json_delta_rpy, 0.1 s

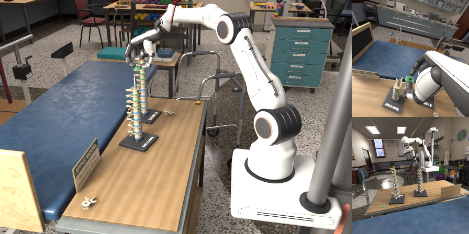R 647 -431 399, 9 34 -94, 97 -25 1, 11, tips 25 44 155, 25 88 157, 9 64 89, -15 61 79, -31 59 72. Base. Camera 232 928 903, 15 -87 -48, -99 -17 0

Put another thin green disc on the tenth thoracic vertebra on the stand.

{"arm": {"position": {"x": -0.4, "y": 0.5, "z": -0.3}, "rotation": {"roll": 0.0, "pitch": 0.2, "yaw": -0.5}, "grip": 0.00}}
